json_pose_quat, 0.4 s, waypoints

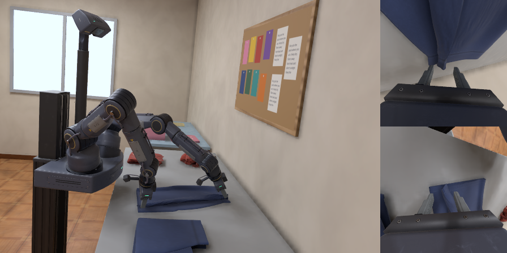R 340 -153 55, -18 47 -86, -30 81 50, 50. L 719 82 55, 42 48 -77, -31 87 38, 50. Base. Camera 595 -1512 642, -5 99 -16, 99 7 10
{"right": {"position": [0.340, -0.153, 0.055], "rotation": [0.047, 0.170, -0.951, -0.256], "gripper": 0.050}, "left": {"position": [0.719, 0.082, 0.055], "rotation": [0.250, -0.103, 0.935, 0.230], "gripper": 0.050}, "base": [0.000, 0.000, 0.000]}

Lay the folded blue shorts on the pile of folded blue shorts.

{"right": {"position": [0.377, -0.139, 0.172], "rotation": [0.012, 0.150, -0.985, -0.089]}, "left": {"position": [0.680, 0.081, 0.171], "rotation": [0.236, -0.138, 0.951, 0.146]}}
